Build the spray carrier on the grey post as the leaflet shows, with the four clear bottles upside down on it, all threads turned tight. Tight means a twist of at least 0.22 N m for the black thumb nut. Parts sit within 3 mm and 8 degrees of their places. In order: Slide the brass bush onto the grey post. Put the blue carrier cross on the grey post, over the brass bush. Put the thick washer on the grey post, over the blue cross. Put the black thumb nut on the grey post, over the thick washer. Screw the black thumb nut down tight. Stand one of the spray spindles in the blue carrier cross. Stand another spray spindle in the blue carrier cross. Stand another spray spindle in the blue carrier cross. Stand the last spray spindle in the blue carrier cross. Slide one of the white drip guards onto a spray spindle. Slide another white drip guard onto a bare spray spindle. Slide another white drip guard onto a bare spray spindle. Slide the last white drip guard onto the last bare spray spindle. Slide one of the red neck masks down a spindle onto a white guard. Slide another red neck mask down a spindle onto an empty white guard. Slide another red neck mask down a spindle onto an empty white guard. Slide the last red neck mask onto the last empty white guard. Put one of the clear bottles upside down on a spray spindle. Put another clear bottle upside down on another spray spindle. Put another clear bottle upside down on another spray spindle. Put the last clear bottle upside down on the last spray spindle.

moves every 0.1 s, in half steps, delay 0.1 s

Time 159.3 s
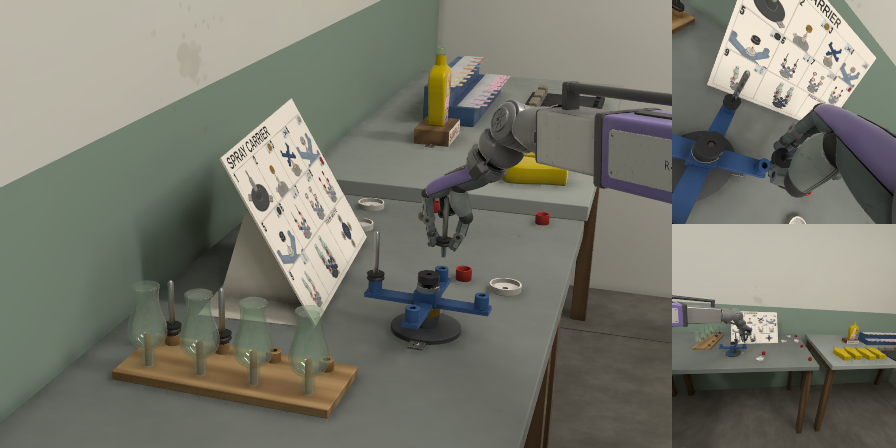C520 R543655656500600500421500561020t515528622i523562623m506565623r492528565l483531557e577601619

R498528493
R500516497
R498510499
R500508500t500511497i499495499m500494498
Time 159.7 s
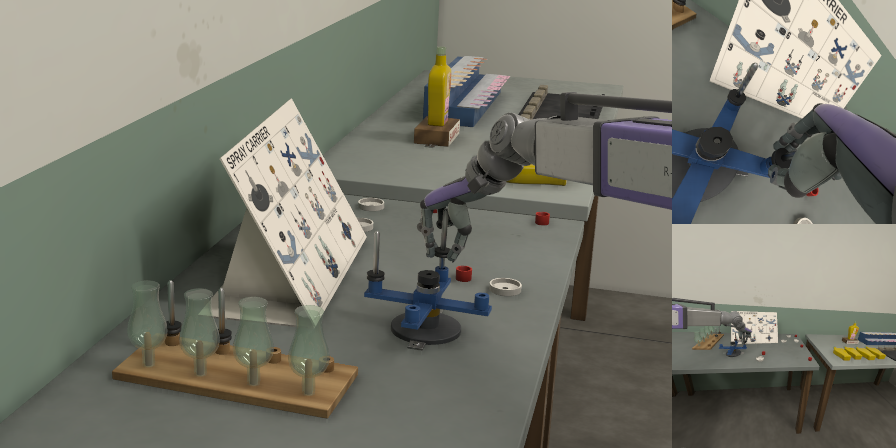C520 R542660655500600500421500561020t514528622i524562623m506565623r492529564l483531556e576605618

Rt501512496m500493497
Rt501514496i499494499
Rt501515495i499493498m500491496
Rt502516495i499493498
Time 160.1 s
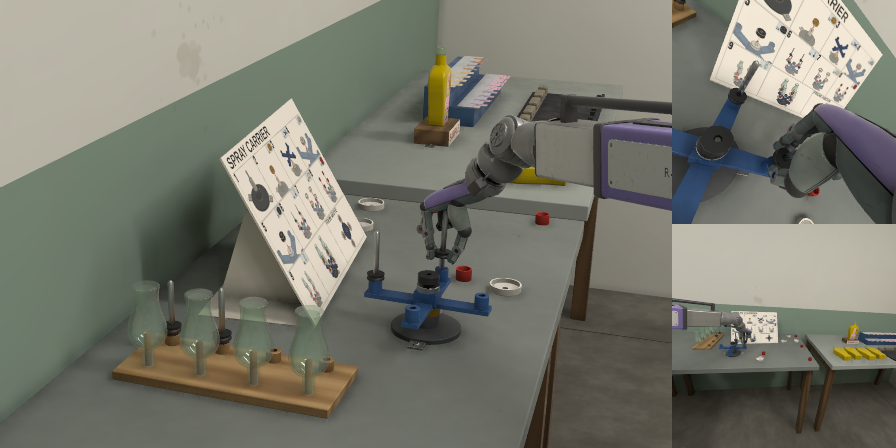C520 R542660655500600500421499561020t514528622i524561623m506565623r492529564l483531556e576606618

hold
R500500500
R500492500
R500484500
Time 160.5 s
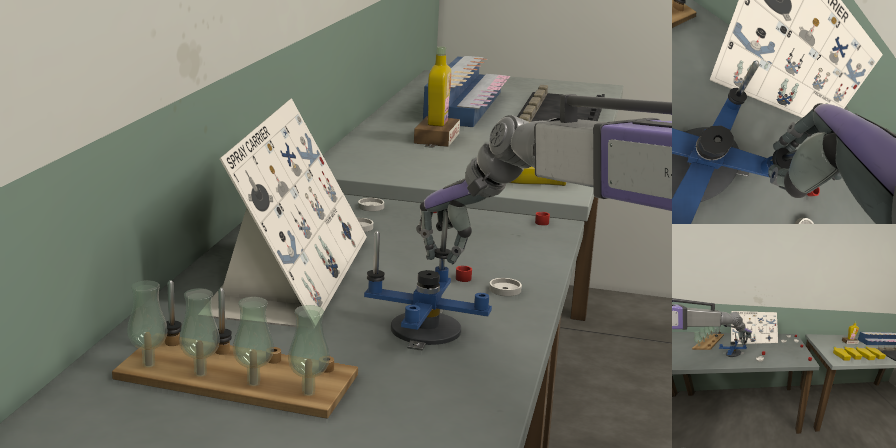C520 R542660655500600500421500561020t514528622i524561622m506565622r492529564l483531556e576606618

R501478498t501514496i499494499m500493498
R501482498t501511497i499495499m500494498
hold
hold
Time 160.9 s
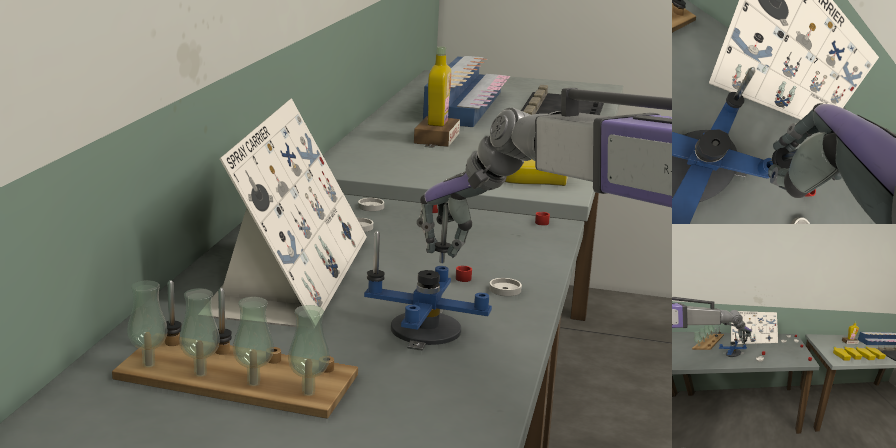C520 R542657655500600500421500561020t514528622i524561623m507565623r492529564l483531556e577603618

hold
R500504497
R500512497
R500514497
R501512498
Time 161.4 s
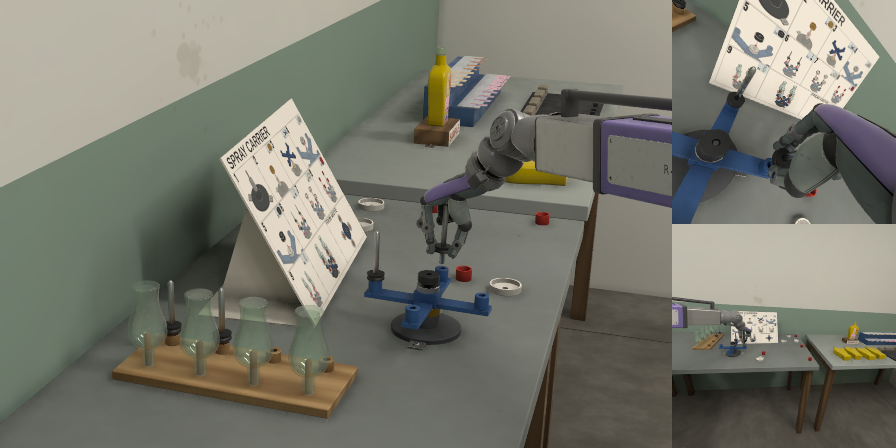C520 R542658655500600500421500561020t514528622i524561623m507565623r492529564l483531556e576604618

R501508498
R501508498
hold
Rt502512497m499493498
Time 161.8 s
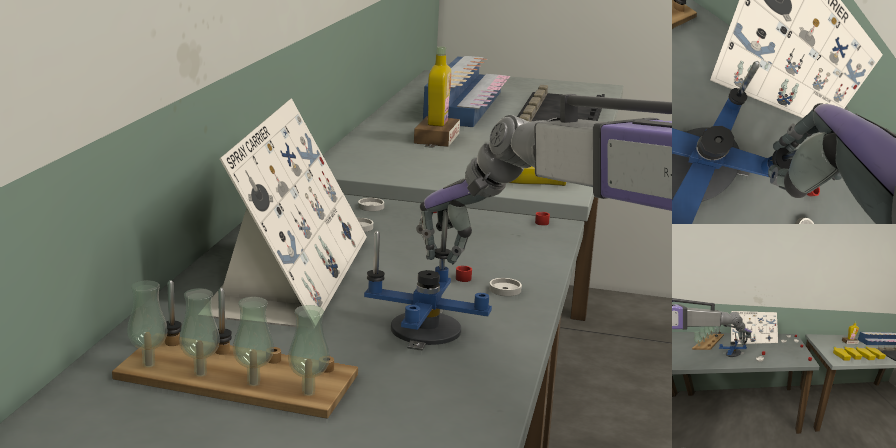C520 R542660655500600500421499561020t514528622i524561623m507565623r492529564l483531556e577606618

Rt502514496i499494499m499492497
Rt502515496
Rt502516495i499493499m500491497
R500498500
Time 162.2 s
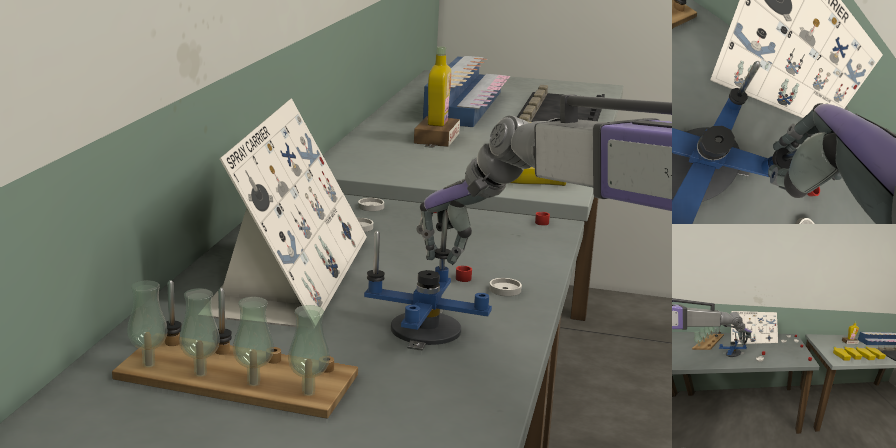C520 R542660655500600500421499561020t514528622i524561623m506565623r492529564l483531556e576606618

R500492500
R500484500
R501478498t502512497i499496499m500493498
R501482498
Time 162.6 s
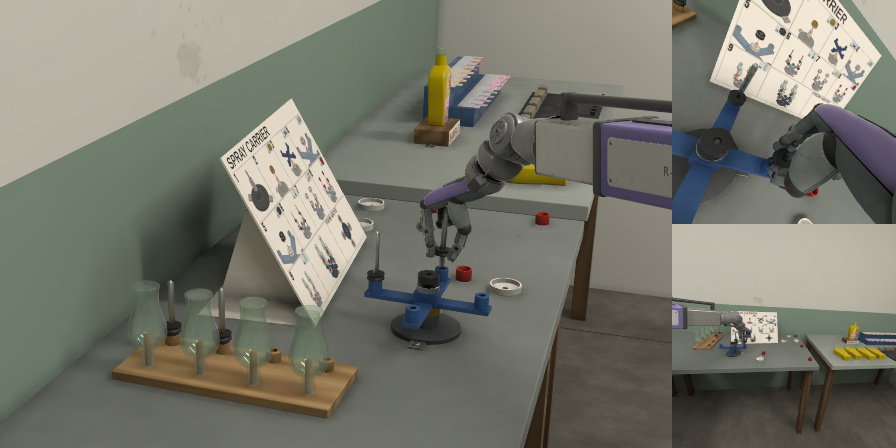C520 R542658655500600500421500561020t514528622i524561623m506565623r492529564l483531556e576605618

R501490498
Rt502514496i499495499m500493497
Rt502516495m500492497
Rt502517494i499494498m499492496
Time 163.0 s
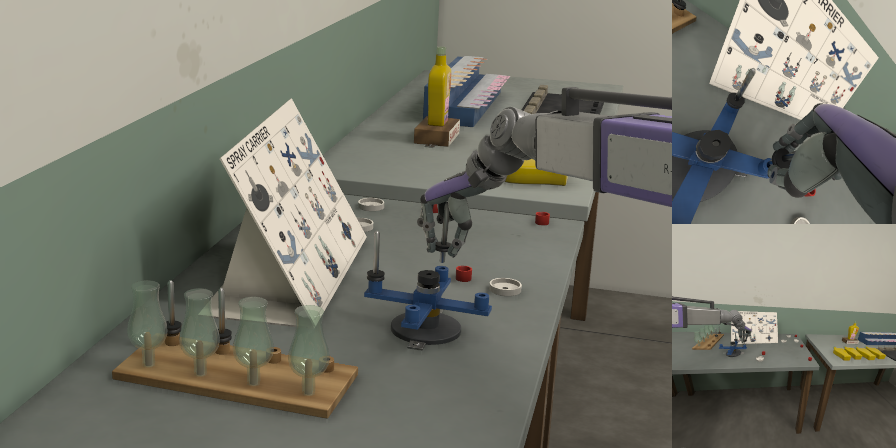C520 R542657655500600500421500561020t515528622i524561623m507565623r492529564l483531556e577603618

hold
hold
R500506497t501516495i498493498
R500512497499500502500
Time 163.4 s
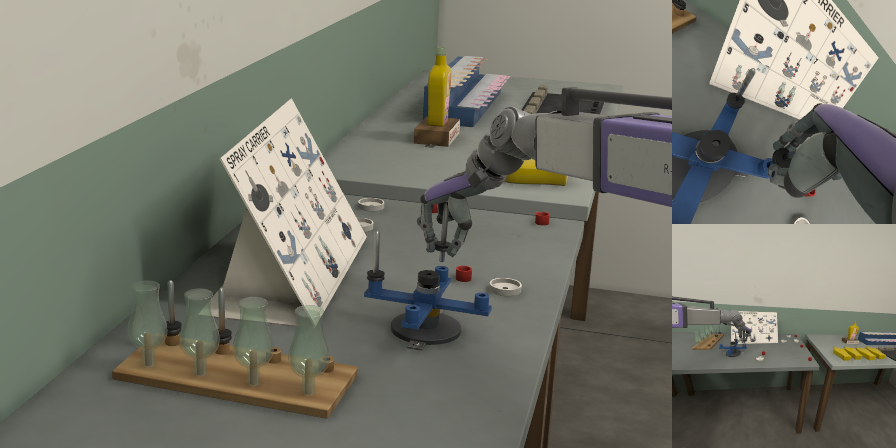C520 R542657655500600500421500561020t515529622i524562622m506565622r492529564l483531556e577603618

R500514497
R500512500
R500510500
R500508500t501513496i499494499m500492497
